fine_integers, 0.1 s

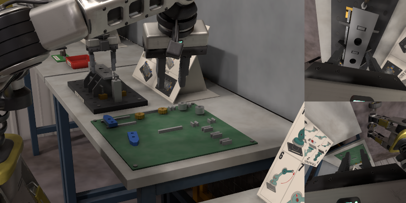R 399 -279 1129, -4 40 -92, -100 -8 1, 30. L 246 636 925, 0 0 -100, 96 30 0, 68. Base. Camera 294 -1198 1395, 7 95 -32, 100 -8 -4
39853,-27908,112851,-20790,19242,4450,2994,24603,63611,92463,-18643,-25281,-14,6794,0,0,0

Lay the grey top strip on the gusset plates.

39859,-27898,112854,-20790,19243,4451,2994,24592,63605,92412,-18648,-25275,-29,6979,-25,2,5
